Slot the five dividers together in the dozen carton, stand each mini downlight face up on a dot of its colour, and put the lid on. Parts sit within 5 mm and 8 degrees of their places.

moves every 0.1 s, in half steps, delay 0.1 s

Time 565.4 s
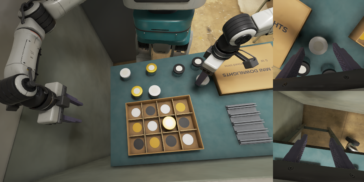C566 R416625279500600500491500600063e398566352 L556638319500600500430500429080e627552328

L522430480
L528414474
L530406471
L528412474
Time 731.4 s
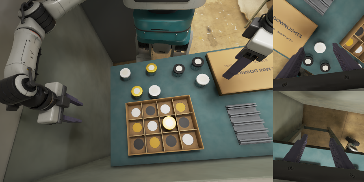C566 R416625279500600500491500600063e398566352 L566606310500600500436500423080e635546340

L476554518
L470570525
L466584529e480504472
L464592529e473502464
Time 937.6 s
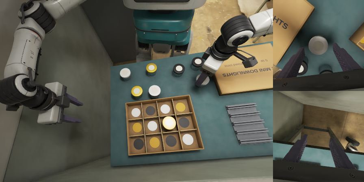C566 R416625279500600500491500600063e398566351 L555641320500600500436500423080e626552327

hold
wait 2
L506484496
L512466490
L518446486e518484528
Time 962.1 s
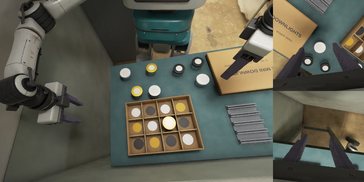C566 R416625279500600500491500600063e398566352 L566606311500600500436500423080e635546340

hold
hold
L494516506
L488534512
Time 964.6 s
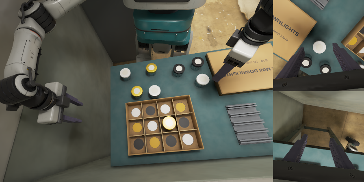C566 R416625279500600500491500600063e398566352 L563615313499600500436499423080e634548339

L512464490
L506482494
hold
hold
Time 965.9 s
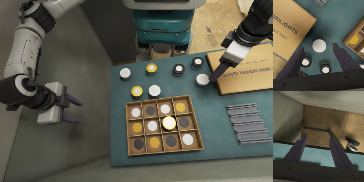C566 R416625279500600500491500600063e398566352 L560622316501600500436500423080e632547335

L478574518e477514468
L486556510e486516478
L494538504e494514488
L498520500e496506494
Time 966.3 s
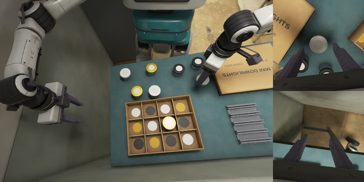C566 R416625279500600500491500600063e398566351 L555638320501600500436500423080e627550328

L500506500
hold
hold
L506484496
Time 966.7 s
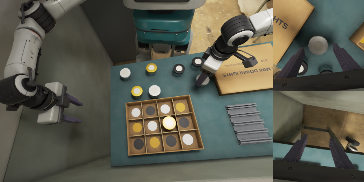C566 R416625279500600500491500600063e398566351 L555641320500600500436500423080e626551327

L512466492
L518448486
L522430480
L528414476
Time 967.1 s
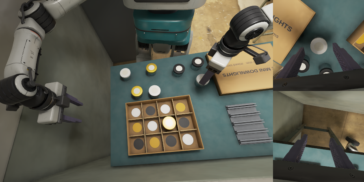C566 R416625279500600500491500600063e398566352 L558632317500600500436500423080e629550331

L532406473
L530412475e514484528
L526424480e508482520
L520444484
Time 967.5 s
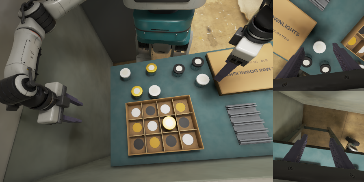C566 R416625279500600500491500600063e398566352 L564613312499600500436499423080e634548339

L512464490
L506484496
L502494498
hold
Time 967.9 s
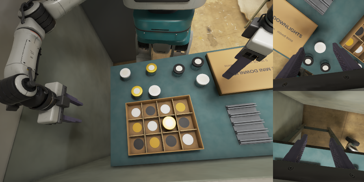C566 R416625279500600500491500600063e398566352 L566606310500600500436500423080e635546340

hold
L494516504
L486534510
L478554518
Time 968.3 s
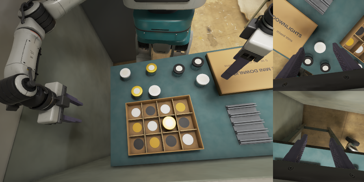C566 R416625279500600500491500600063e398566352 L565608311500600500436500423080e635546340

L470570525
L466586529e482504472
L466592529e475504466
L470586525e475510464
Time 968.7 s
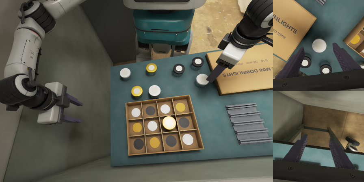C566 R416625279500600500491500600063e398566352 L559624316501600500436500423080e632547335

L478574518500498502500e477516468
L488556510e488512480
L496538504e492514488
L498520502e498510494
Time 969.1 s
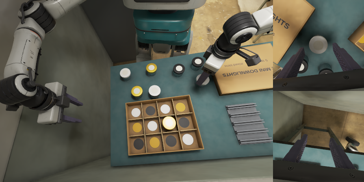C566 R416625279500600500491500600063e398566352 L555639320500600500437500423080e627550328

hold
hold
hold
hold
L506484494
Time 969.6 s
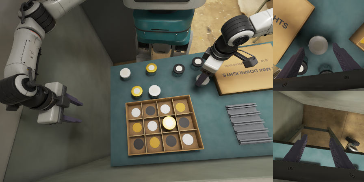C566 R416625279500600500491500600063e398566352 L555641320500600500437500423080e626551327

L512466490
L518446486
L524430482
L528416476
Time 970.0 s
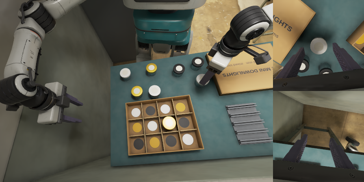C566 R416625279500600500491500600063e398566352 L558632317500600500437500423080e630550331

L532406473e519486534
L530412475e512482528
L524424480
L518444486
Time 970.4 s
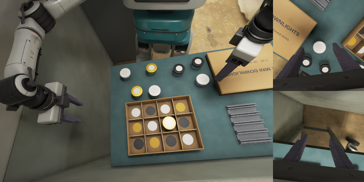C566 R416625279500600500491500600063e398566352 L564613312499600500437499423080e634547339

L512464490
L508484494
hold
L500500500
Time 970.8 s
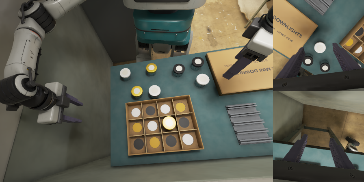C566 R416625279500600500491500600063e398566352 L567606310500600500437500423080e635546341

hold
L498502500
L492516504
L486532510
L478552518
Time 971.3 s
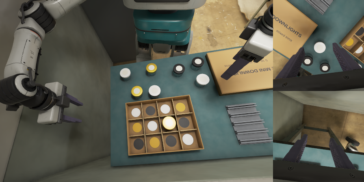C566 R416625279500600500491500600063e398566351 L565608311500600500437500423080e635546340

L470570525e488502480
L466586529e482502472
L466592529500502500500e475506464
L470586525
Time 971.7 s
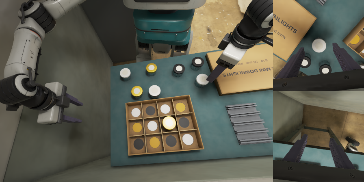C566 R416625279500600500491500600063e398566351 L559625316500600500437500423080e632547335

L478574518
L488556510
L494538506
L498520502
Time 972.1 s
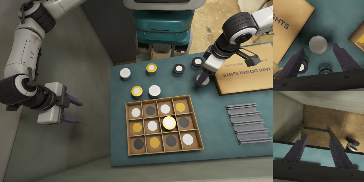C566 R416625279500600500491500600063e398566351 L555639320500600500436500423080e626550328

hold
hold
hold
hold
L504484496
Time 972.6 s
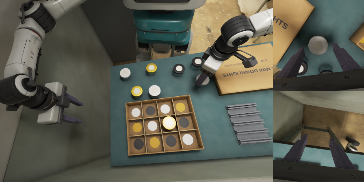C566 R416625279500600500491500600063e398566351 L555641320500600500436500423080e626551327

L510466492
L518446486
L524430480e527484536
L530414475e527482540
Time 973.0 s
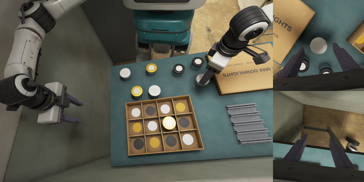C566 R416625279500600500491500600063e398566351 L558632317500600500436500423080e629550331

L532406473e523486536
L530412475e514490526
L526426480e508490518
L518446484e506490512
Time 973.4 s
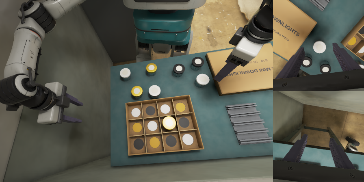C566 R416625279500600500491500600063e398566352 L564612312499600500436500423080e634547339

L512464488
L506482494
hold
L500500500
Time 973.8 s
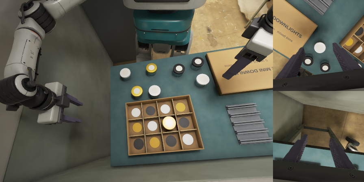C566 R416625279500600500491500600063e398566352 L566606310500600500436500423080e635546340

hold
L500504502
L494516506
L486532510
L478552516
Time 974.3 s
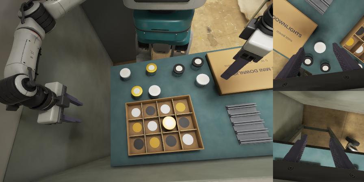C566 R416625279500600500491500600063e398566352 L565608311500600500436500423080e635546340

L470570525
L466584529e482504472
L467590531e475504466
L472586524e475510464
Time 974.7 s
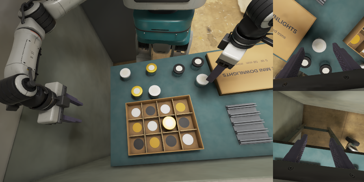C566 R416625279500600500491500600063e398566352 L559624316501600500436501423080e632547335

L478574518e479514468
L488556510e486514478
L494538504
L498520500
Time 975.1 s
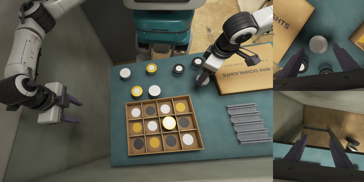C566 R416625279500600500491500600063e398566351 L555639320501600500436500423080e626549328

hold
hold
hold
L504484496
L510466492
